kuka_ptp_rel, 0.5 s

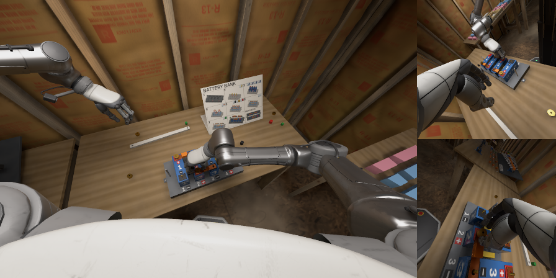R joints 48 29 -79 123 51 -58 -2, 380 84 139, 2 -1 -100, -18 98 -1, 28, tips 15 29 134, 26 72 136, 7 72 135, -11 43 70. L joints 79 97 -89 113 137 -57 -75, 485 401 333, 0 -1 -100, -3 100 -1, 28, tips 15 -29 134, 26 -73 136, 7 -72 135, -11 -43 71. Torso joints 924. Base. Head 5 55. Camera 127 8 761, 57 5 -82, 9 -100 0

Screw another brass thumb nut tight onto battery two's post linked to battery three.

R: PTP_REL {A1 15.88, A2 -9.68, A3 -2.39, A4 -17.53, A5 43.54, A6 -14.97, A7 -64.98}
R: GRIP(27.2)
L: PTP_REL {A1 0.01, A2 0.07, A3 -0.03, A4 0.27, A5 -0.13, A6 0.17, A7 0.15}
